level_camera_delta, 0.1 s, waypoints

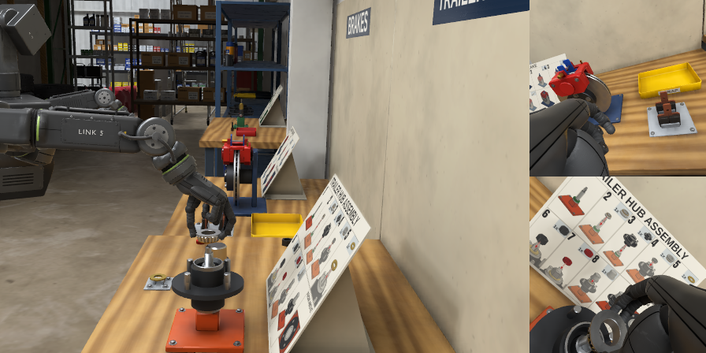R -95 326 1031, -1 100 0, 100 1 2, 40, tips 12 11 105, 20 64 105, 6 63 106, -9 36 47, -19 35 43. L -426 326 1998, 16 94 -30, -89 1 -46, 37, tips 12 -5 95, 13 -73 96, 5 -36 62, -9 -34 55, -18 -33 49. Base. Camera 1368, 1 21 98, 100 -2 0

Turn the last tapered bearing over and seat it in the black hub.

R500542498501500503486t502519497i499490498m500490497r500500500l500500500 L500500500500500500499t500499500m500500499l500500500 B500500501
